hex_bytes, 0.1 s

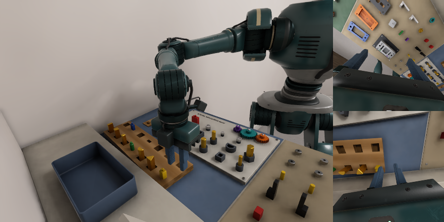R 2 332 369, 1 100 0, 76 -1 -65, 30. L 475 149 194, 0 100 0, -95 0 30, 110. Base. Camera 420, -4 44 90, 100 8 0

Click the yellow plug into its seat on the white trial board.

7BC75D81D7E980089FBB1800800800800800800000800800800
